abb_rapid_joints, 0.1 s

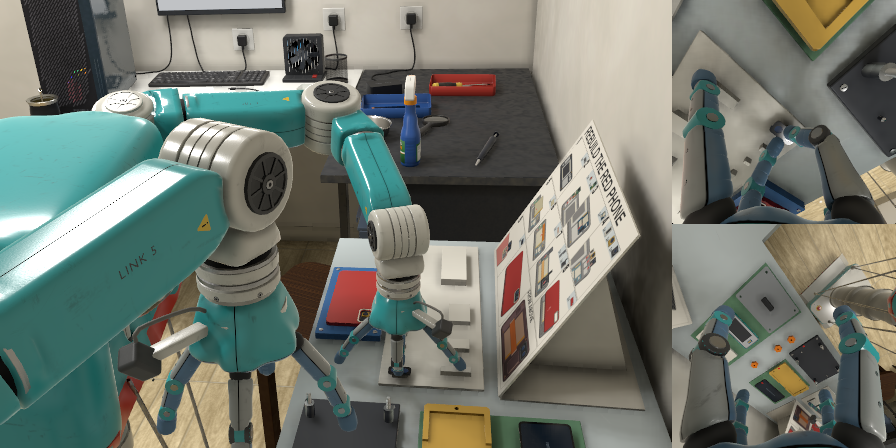R joints 102 95 -70 127 121 -98 -33, 315 -329 285, 0 0 -100, 0 100 0, 126, tips 0 -73 123, 72 0 123, 0 72 123, -72 0 123. L joints 86 34 -86 93 -92 75 -21, 448 75 25, -1 -1 -100, -12 -99 1, 5, tips 0 9 122, 87 0 116, 0 -9 122, -86 0 116. Torso joints 412. Base. Camera 410 -782 687, -4 89 -45, 100 2 -5
T_ROB_R: MoveAbsJ [102.5,95.1,-70.2,127.2,121.1,-97.9,-33.0], vmax, fine, tool0;
T_ROB_R: g_MoveTo 126.1;
T_ROB_R: Set_thumb [0.0,-72.6,123.2];
T_ROB_R: Set_index [72.4,0.0,123.3];
T_ROB_R: Set_middle [0.0,72.4,123.3];
T_ROB_R: Set_ring [-72.4,0.0,123.3];
T_ROB_L: MoveAbsJ [85.5,33.6,-86.1,93.0,-91.7,75.4,-20.6], vmax, fine, tool0;
T_ROB_L: g_MoveTo 4.6;
T_ROB_L: Set_thumb [0.0,8.7,122.2];
T_ROB_L: Set_index [87.2,0.0,115.9];
T_ROB_L: Set_middle [0.0,-9.3,122.0];
T_ROB_L: Set_ring [-86.0,0.0,116.1];
Set_torso [411.5];
Set_base [0.0,0.0,0.0];

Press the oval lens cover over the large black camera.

T_ROB_L: MoveAbsJ [85.6,33.6,-86.1,93.1,-91.7,75.5,-20.5], vmax, fine, tool0;
T_ROB_L: g_MoveTo 0.0;
T_ROB_L: Set_thumb [0.0,5.3,120.6];
T_ROB_L: Set_index [86.1,0.0,116.7];
T_ROB_L: Set_middle [0.0,-4.7,119.6];
T_ROB_L: Set_ring [-83.1,0.0,118.1];
